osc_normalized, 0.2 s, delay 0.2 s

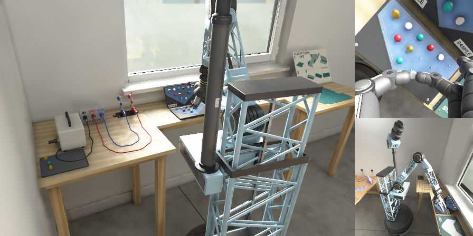R 673 -59 54, 26 9 -96, 73 -67 14, 8, tips 0 -19 158, 30 95 176, 0 13 161, -30 96 176. Base. Camera -785 579 773, 84 -29 -46, -31 -95 3

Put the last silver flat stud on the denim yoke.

[-0.002, 0.004, -0.044, 0.000, 0.000, 0.000, 1.00, 0.000, 0.000, 0.000, 0.000, 0.000, 0.000, 0.000, 0.000, 0.000, 0.000, 0.000, 0.000, 0.000, 0.000, 0.000]
